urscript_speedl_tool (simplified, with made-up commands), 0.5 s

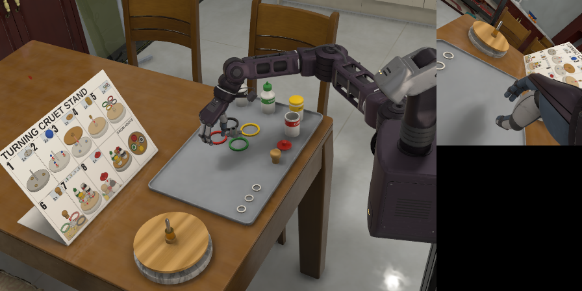R -92 1003 1219, 0 100 0, -79 0 -62, 36, tips 12 15 105, 19 63 106, 5 64 106, -8 34 55, -18 33 50. Base. Camera 1901, -6 65 76, 100 9 0

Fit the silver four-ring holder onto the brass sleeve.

speedl(in_tool([-0.112, -0.182, 0.072, 0.01, 0.01, -0.08]), a=5)
rq_move(141)
set_thumb([0.000, 0.000, 0.000])
set_index([0.000, 0.000, 0.000])
set_middle([0.000, 0.000, 0.000])
set_ring([0.000, 0.000, 0.000])
set_little([0.000, 0.000, 0.000])
set_base([0.000, 0.000, 0.000])
